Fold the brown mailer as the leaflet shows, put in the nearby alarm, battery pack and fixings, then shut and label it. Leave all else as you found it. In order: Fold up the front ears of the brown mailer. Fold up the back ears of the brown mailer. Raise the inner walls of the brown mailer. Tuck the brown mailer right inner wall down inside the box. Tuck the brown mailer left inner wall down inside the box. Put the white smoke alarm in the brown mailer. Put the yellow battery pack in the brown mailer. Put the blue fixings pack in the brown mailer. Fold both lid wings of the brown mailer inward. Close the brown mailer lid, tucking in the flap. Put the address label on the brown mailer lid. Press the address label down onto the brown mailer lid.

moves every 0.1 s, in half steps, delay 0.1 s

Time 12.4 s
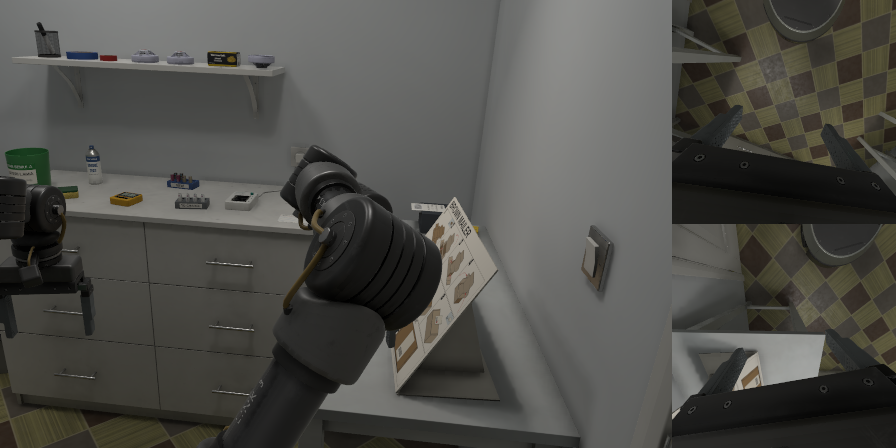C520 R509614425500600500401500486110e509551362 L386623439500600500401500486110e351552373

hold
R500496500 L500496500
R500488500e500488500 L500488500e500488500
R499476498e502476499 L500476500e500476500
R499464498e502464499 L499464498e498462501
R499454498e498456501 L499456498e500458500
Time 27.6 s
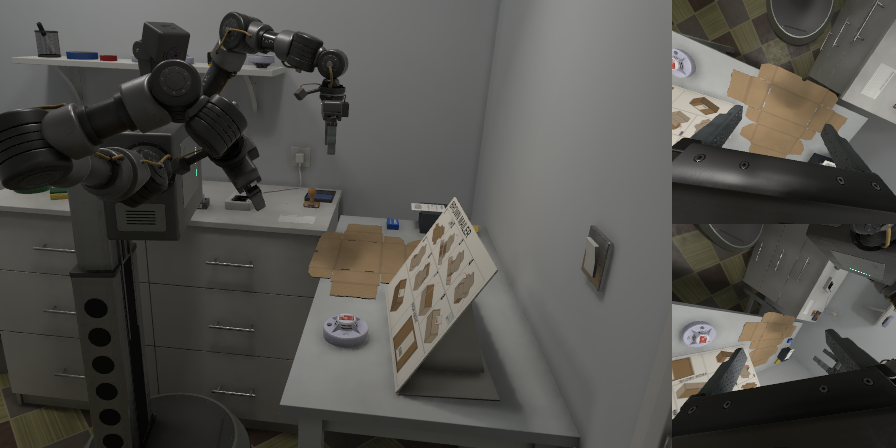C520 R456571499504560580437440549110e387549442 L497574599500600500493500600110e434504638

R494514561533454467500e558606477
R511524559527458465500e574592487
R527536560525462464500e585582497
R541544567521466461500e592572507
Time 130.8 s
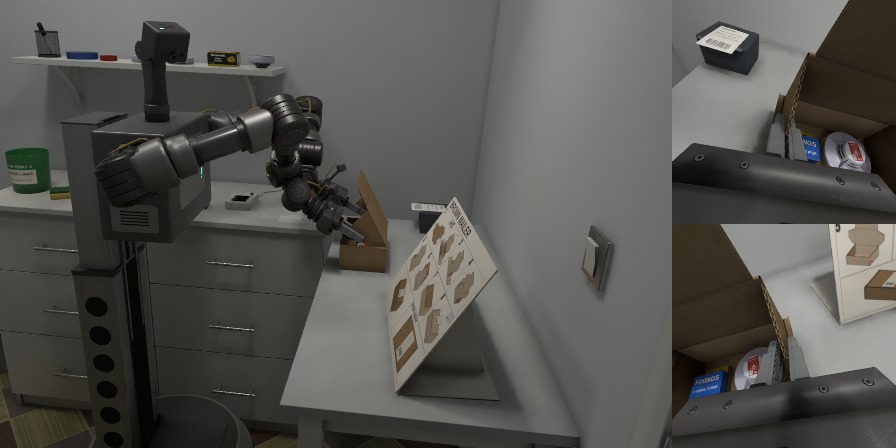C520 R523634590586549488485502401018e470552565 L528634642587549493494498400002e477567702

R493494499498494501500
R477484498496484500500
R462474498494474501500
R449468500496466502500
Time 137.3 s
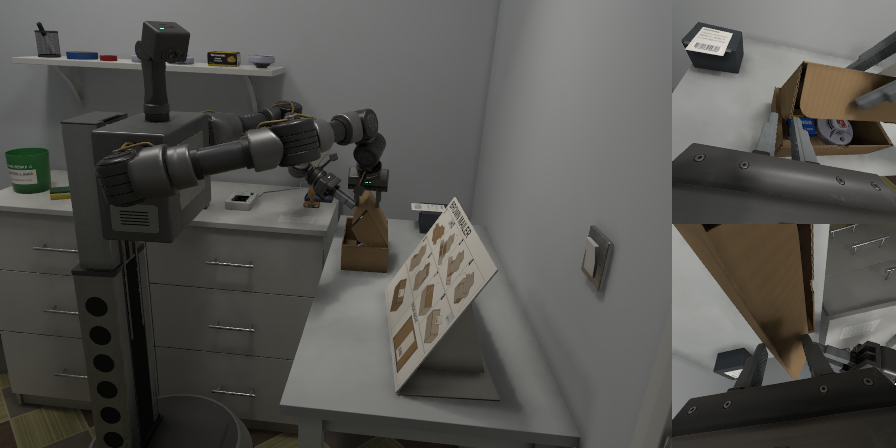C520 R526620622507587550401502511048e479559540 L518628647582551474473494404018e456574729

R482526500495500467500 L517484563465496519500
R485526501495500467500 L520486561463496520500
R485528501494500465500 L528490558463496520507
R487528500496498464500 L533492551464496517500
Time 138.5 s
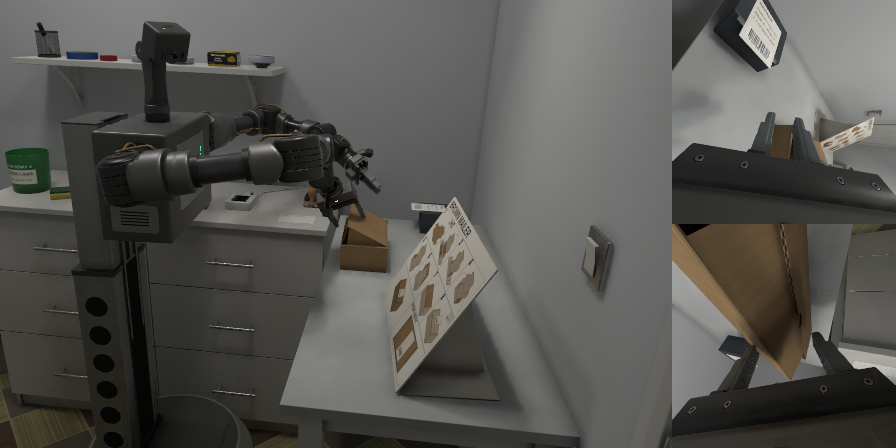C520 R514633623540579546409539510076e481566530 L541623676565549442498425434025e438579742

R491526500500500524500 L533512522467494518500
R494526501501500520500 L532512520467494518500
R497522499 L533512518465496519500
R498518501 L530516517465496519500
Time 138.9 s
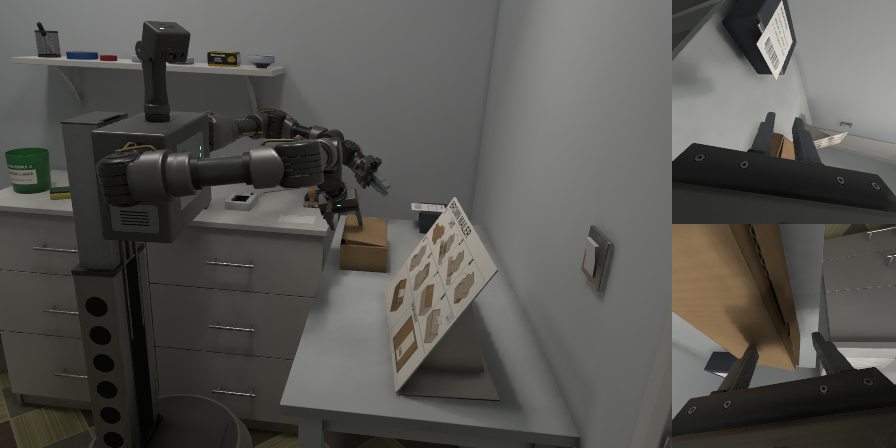C520 R512637623526584548403523511075e482569530 L548626681561542433511412455025e443583739

R500512500499498503500 L531516518466494516500
L532516520466494516500
R506488490500500500460 L532516520465494519500
R517460476500500500460 L532516520465494519500
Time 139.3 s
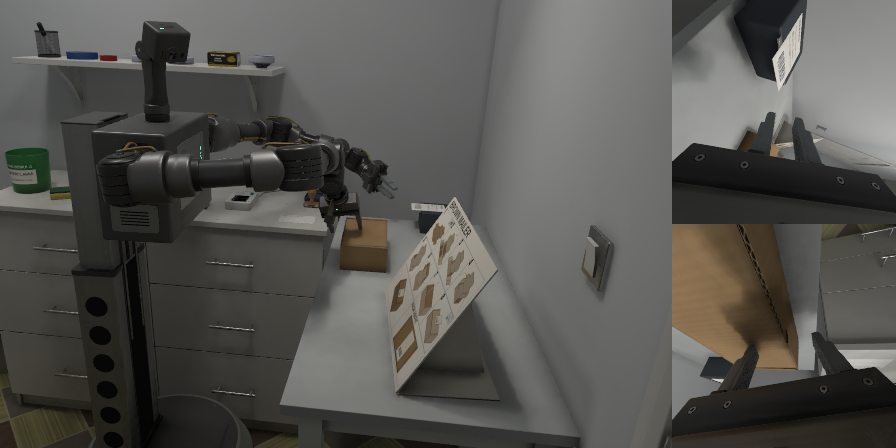C520 R512640623523585548403521511075e482571531 L554629684559532426524405478025e448590735

R533444453500500500460 L525512515474496515500
R543452433499500498460 L512504506486498507500
R547468418499500498460
R549472412501500497460e491480431
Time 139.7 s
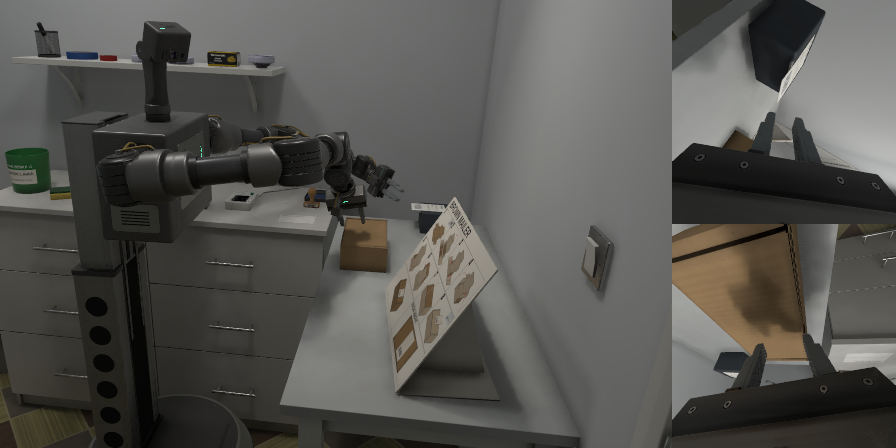C520 R518631615524585548403522511044e481565524 L559631688558524422534406496025e453596730

R552472413501500497470 L500500500
R551474416498500496500
R540480434
R520488464
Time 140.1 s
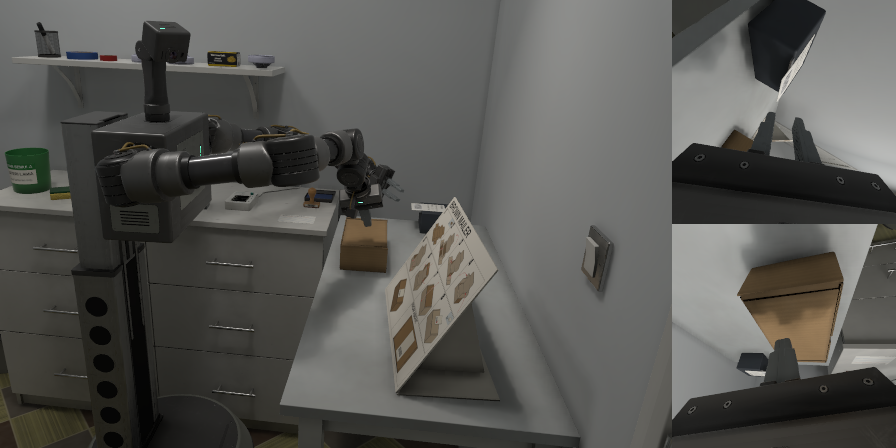C520 R527626598526584548403524511000e479562511 L559631687558524422534406496025e453596730

hold
hold
hold
hold
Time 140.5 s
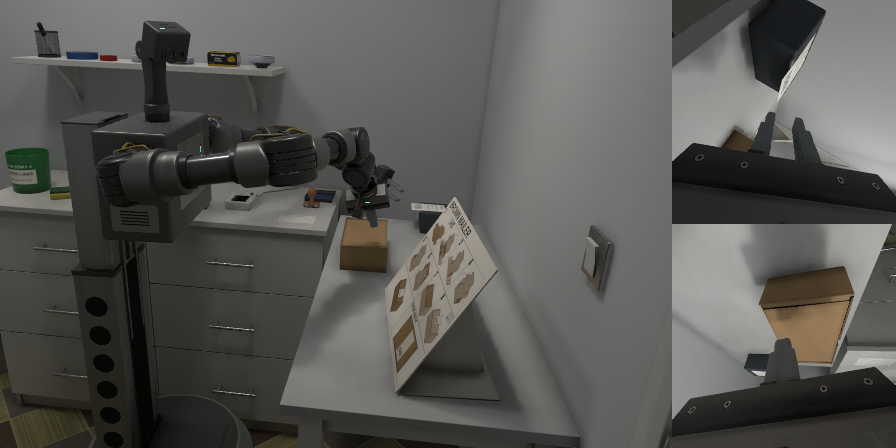C520 R530624593526584547403524511000e478561508 L559631687558524422534406496025e453596730

hold
L499496498
hold
hold
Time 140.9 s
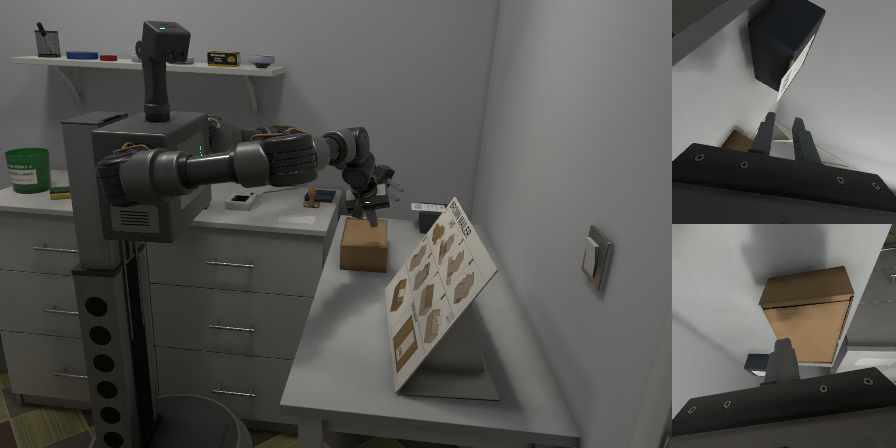C520 R530624593526584547404524511000e478561508 L559631687558524422534406496025e453596730

hold
L520520490498500486500
L542536482498500472500
L562542472497500466500
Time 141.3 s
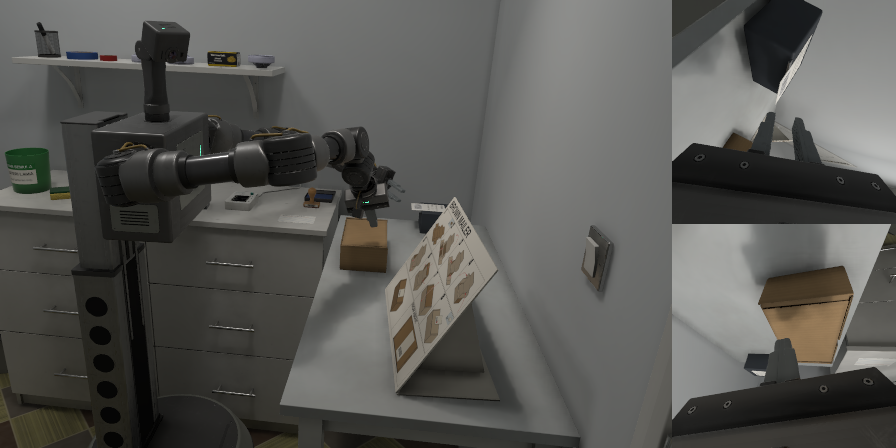C520 R530624593526584547404524511000e478561508 L561633686559520422528404497025e454597729

L567530472497498466500
L545518478
L517506490498498492500
hold
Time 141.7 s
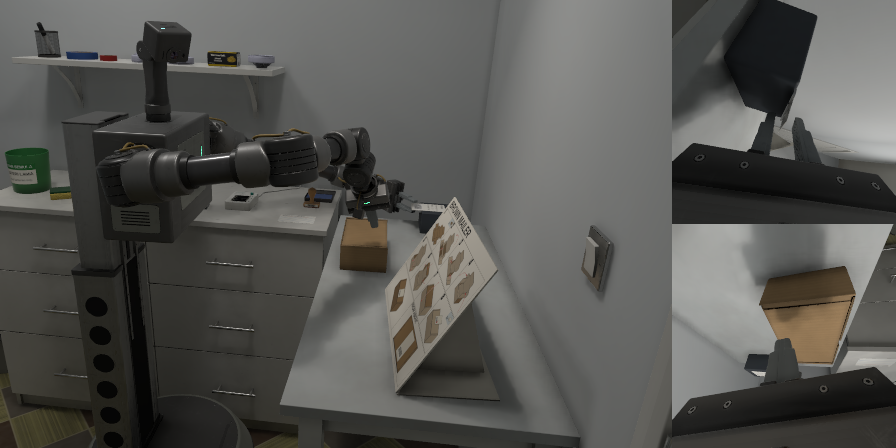C520 R530625593526584547403524511000e478561508 L572638682562508422511401498025e464610714

L496498502499500498475
hold
hold
hold
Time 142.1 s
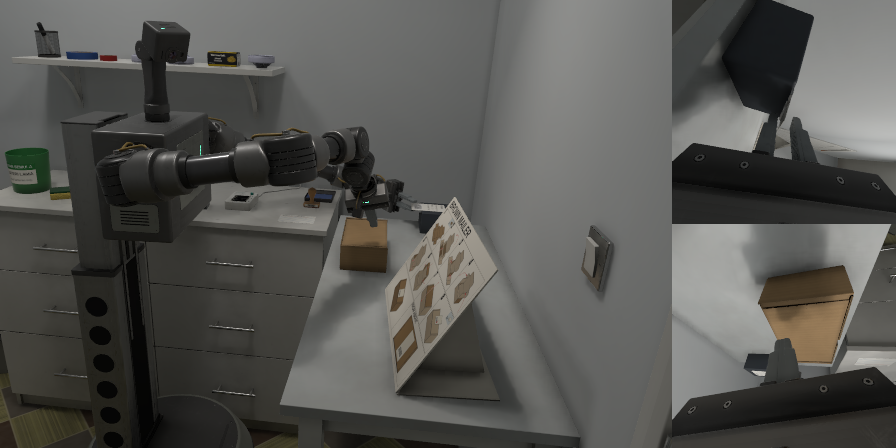C520 R530624593526584547404524511000e478561508 L572638682562507422510401499011e465610714

hold
hold
hold
hold
L497456499502500504500
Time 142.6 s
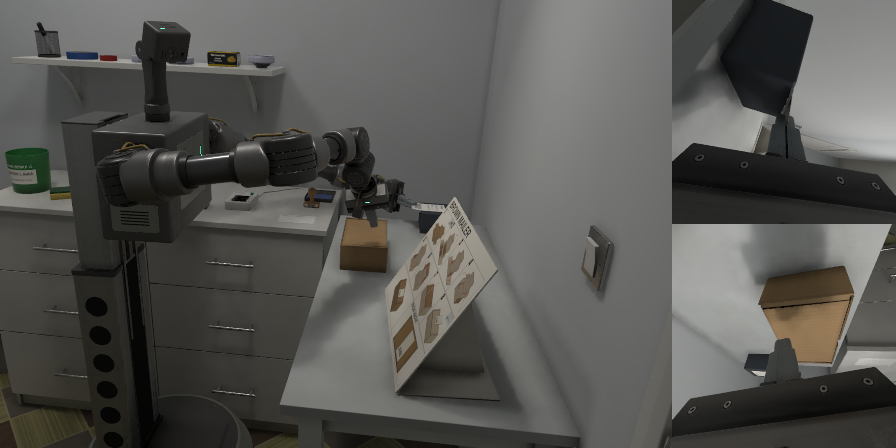C520 R530624593526584547404524511000e478561508 L572638682562507422510400499000e465610713

L494414496501500506500
L476396478501500506500
L453416458501500506500
L438448435501500506500
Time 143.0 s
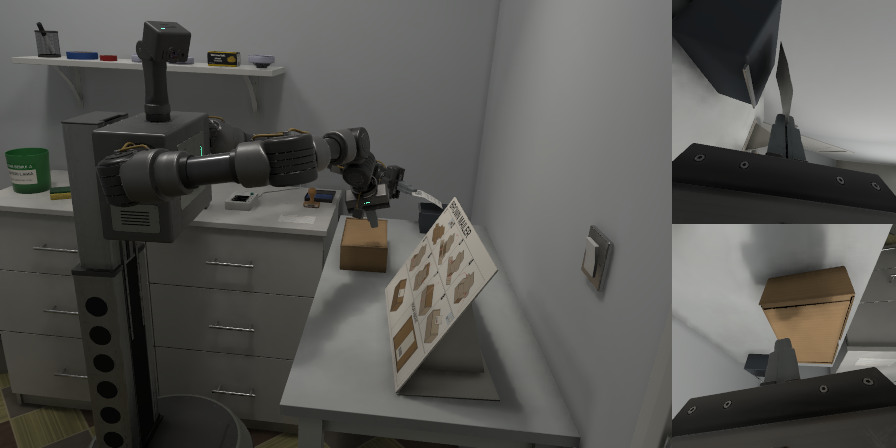C520 R530624593526584547403524511000e478561508 L569623679562510422513401499000e461601722

L432476422501500506500e452474547
L427494413
L425494412500500504500
L424494410500500504500
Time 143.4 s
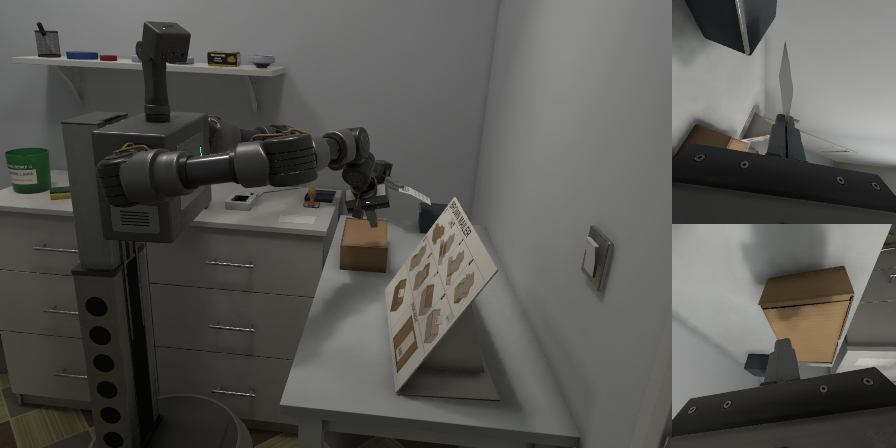C520 R530625593526584547403524511000e478561508 L555619664562512423517402498000e451596732

L425492412500500504500
L427498408500500504500
L434502408500500504500
L436506404500500504500e510504493
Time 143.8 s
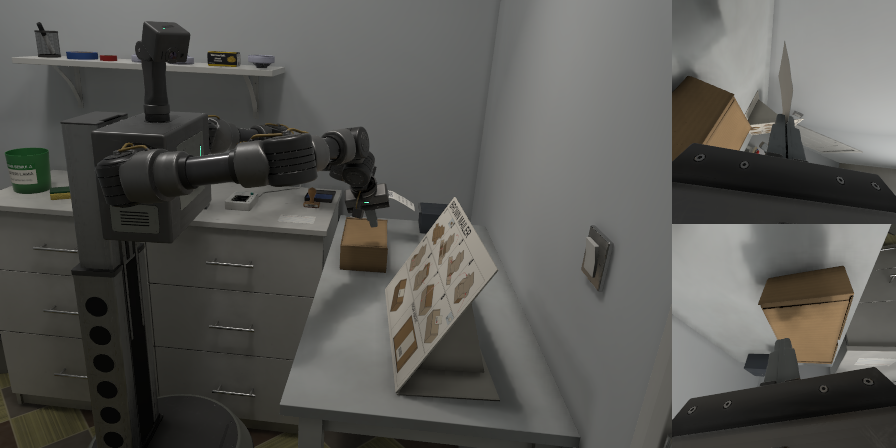C520 R530624593526584547404524511000e478561508 L540618646563515423521402498000e446595736

L438508403500500504500
L438508403500500504500
L440510402
L440510402500500504500
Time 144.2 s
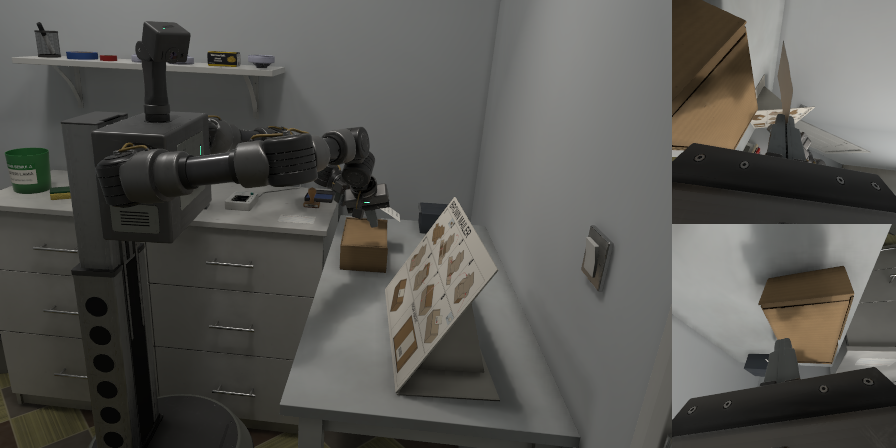C520 R530624593526584547404524511000e478561508 L528619627562517424524403498000e449598733

L443510410
L463506442e527512474
L484502476e513500489
Le504494498
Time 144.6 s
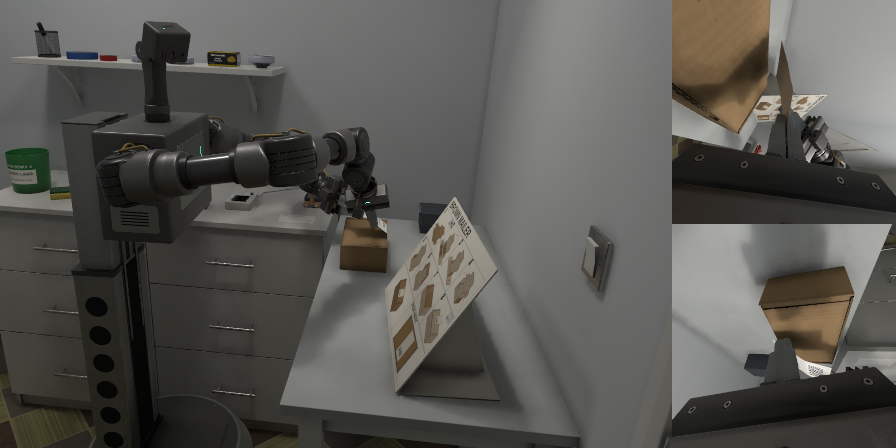C520 R530625593526584547403524511000e478561508 L518621612562518424525403498000e456603726

L499500503
hold
R509504514502498499500 L500510500502500504500
R522510541 L500524500501500506500
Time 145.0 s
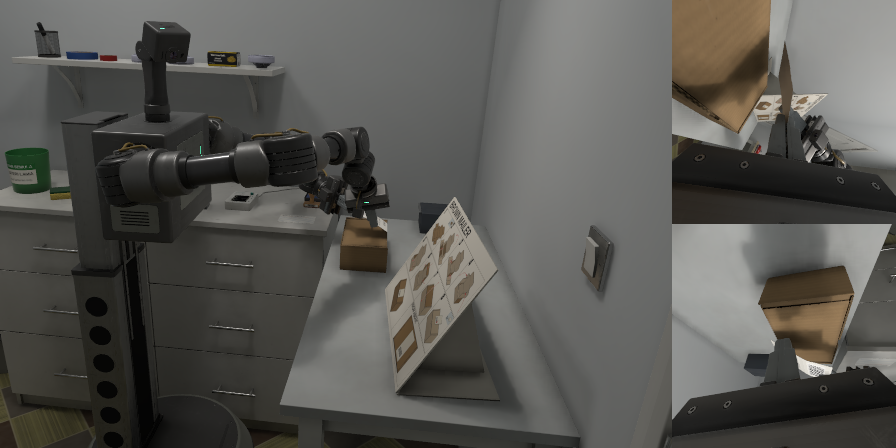C520 R530624593526584547404524511000e478561508 L518621612562518424525403498000e456602726

R530516563500496500500 L498538501502500513500
R534518575 L493546503501500520500
R529526570 L488544503502500523500
R519540562 L487540502502500523500
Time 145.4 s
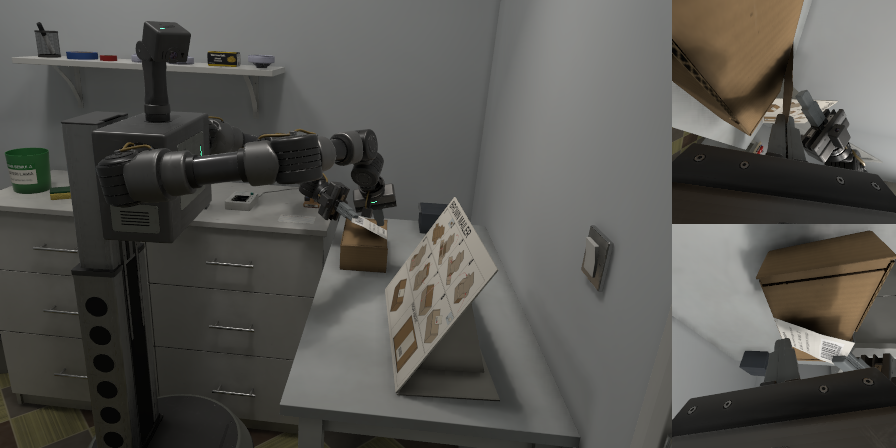C520 R536628605525584548403524508000e481564521 L517629613560525424535406497000e456603726

R509546542 L490526498502500519500
R503548521 L495514498
R503534505 L497502499500500504514
R499518498
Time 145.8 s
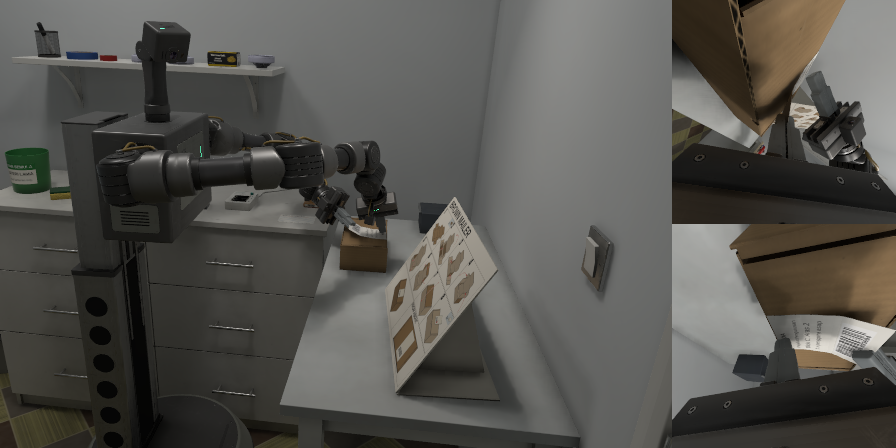C520 R538637613525584548403524509000e482570532 L516634613557532424545411496000e457602725

Re500498500 L500498500500500500500
hold
R499508498498498501500 L493498503
L473490513
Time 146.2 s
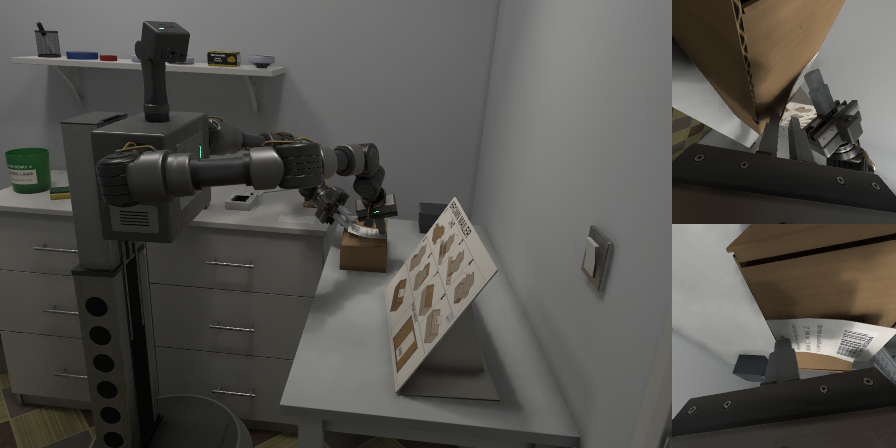C520 R538637613526584548403525509000e482570531 L516633613557532424545411496014e457602726

R491498500 L460472532500500500526
R476476500 L460454555
R459470502 L477448573
R450484502 L501456586
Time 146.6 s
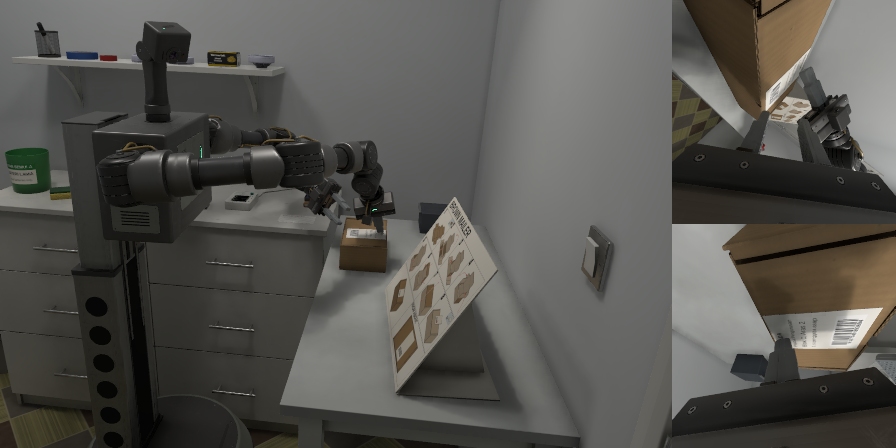C520 R536634613525584548403524508000e482569531 L509627621557532424545411496040e450598732

R456512501 L523466595
R479532501 L533474597
R496532502 L536476598
L534476599e450470526
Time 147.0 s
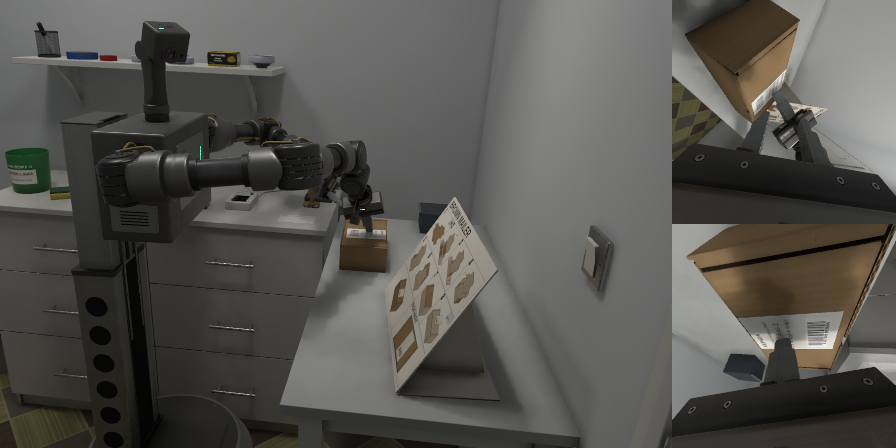C520 R529637614525584548403525508000e482569527 L513620639557532424545411496040e437591741

R491494500 L534474599
R476472500 L533476597
R461466503 L526480578
R453484503e498484486 L513486540
